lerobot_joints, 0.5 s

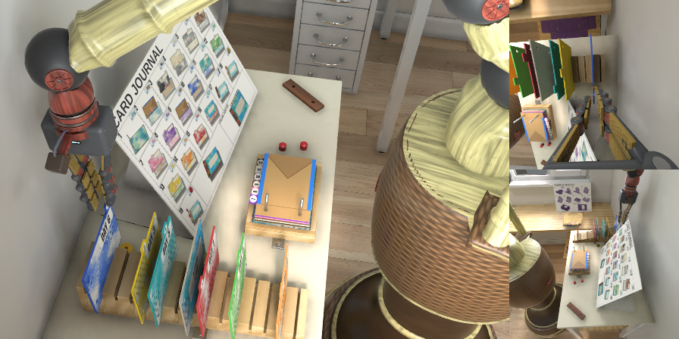R joints -39 35 14 70 2 65 110, 569 439 1004, -7 -2 -100, 95 30 -7, 13. Torso joints 220. Camera 99 953 1876, 24 -59 -77, -90 -43 5
{"j1.pos": -38.5, "j2.pos": 35.2, "j3.pos": 13.8, "j4.pos": 70.0, "j5.pos": 1.7, "j6.pos": 64.7, "j7.pos": 110.4, "grip.pos": 10, "t1.pos": 219.6}

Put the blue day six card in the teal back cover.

{"j1.pos": -38.6, "j2.pos": 36.0, "j3.pos": 15.7, "j4.pos": 71.3, "j5.pos": 1.8, "j6.pos": 60.8, "j7.pos": 110.4, "grip.pos": 10, "t1.pos": 219.5}
